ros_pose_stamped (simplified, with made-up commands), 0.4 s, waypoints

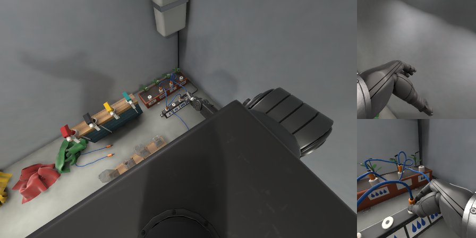R 490 -322 61, 50 50 -71, 73 -68 2, 2, tips 17 29 105, 13 48 105, 6 38 53, -8 36 47, -18 35 43. L 433 281 710, 77 -56 -31, -60 -80 -3, 81, tips 13 10 103, 18 -89 104, 3 -89 105, -11 -90 102, -24 -88 86. Base. Head -34 66. Camera 100 -32 784, 34 -23 -91, -56 -83 0
right_pose: {position: {x: 0.4901, y: -0.3221, z: 0.0609}, orientation: {x: -0.846, y: -0.371, z: -0.356, w: 0.142}}
right_gripper: {position: 0.0017}
right_thumb: {thumb_x: 0.0168, thumb_y: 0.0287, thumb_z: 0.1045}
right_index: {index_x: 0.0134, index_y: 0.0480, index_z: 0.1053}
right_middle: {middle_x: 0.0056, middle_y: 0.0381, middle_z: 0.0530}
right_ring: {ring_x: -0.0084, ring_y: 0.0362, ring_z: 0.0470}
right_little: {little_x: -0.0184, little_y: 0.0353, little_z: 0.0430}
left_pose: {position: {x: 0.4334, y: 0.2814, z: 0.7101}, orientation: {x: 0.764, y: -0.263, z: 0.564, w: 0.172}}
left_gripper: {position: 0.0806}
left_thumb: {thumb_x: 0.0126, thumb_y: 0.0103, thumb_z: 0.1033}
left_index: {index_x: 0.0177, index_y: -0.0890, index_z: 0.1043}
left_middle: {middle_x: 0.0033, middle_y: -0.0895, middle_z: 0.1053}
left_ring: {ring_x: -0.0106, ring_y: -0.0901, ring_z: 0.1021}
left_little: {little_x: -0.0237, little_y: -0.0879, little_z: 0.0857}
base: {forward: 0.0000, left: 0.0000, turn_left: 0.000}
head: {pan: -0.593, tilt: 1.148}

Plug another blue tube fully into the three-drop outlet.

right_pose: {position: {x: 0.4896, y: -0.3210, z: 0.0553}, orientation: {x: -0.846, y: -0.371, z: -0.354, w: 0.143}}
right_gripper: {position: 0.0000}
right_thumb: {thumb_x: 0.0172, thumb_y: 0.0553, thumb_z: 0.0925}
right_index: {index_x: 0.0192, index_y: 0.0233, index_z: 0.0923}
right_middle: {middle_x: 0.0056, middle_y: 0.0382, middle_z: 0.0530}
right_ring: {ring_x: -0.0085, ring_y: 0.0361, ring_z: 0.0466}
right_little: {little_x: -0.0181, little_y: 0.0354, little_z: 0.0431}
left_pose: {position: {x: 0.4342, y: 0.2813, z: 0.7099}, orientation: {x: 0.764, y: -0.263, z: 0.563, w: 0.173}}
base: {forward: 0.0001, left: 0.0000, turn_left: 0.000}
